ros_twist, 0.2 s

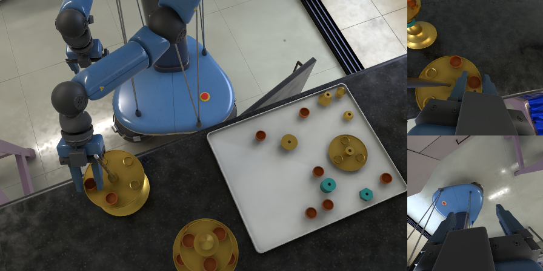R 240 -220 -1, 0 0 -100, 0 -100 0, 94. L 654 -180 144, 65 1 -76, 0 -100 0, 37. Base. Camera 910 74 1062, -37 3 -93, 8 100 0

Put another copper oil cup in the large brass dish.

right_twist: {linear: {x: 0.000, y: 0.000, z: 0.000}, angular: {x: 0.00, y: 0.00, z: 0.00}}
right_gripper: {position: 0.094}
left_twist: {linear: {x: 0.000, y: 0.000, z: 0.000}, angular: {x: 0.00, y: 0.00, z: 0.00}}
left_gripper: {position: 0.041}
cmd_vel: {linear: {x: 0.000, y: 0.000}, angular: {z: 0.00}}
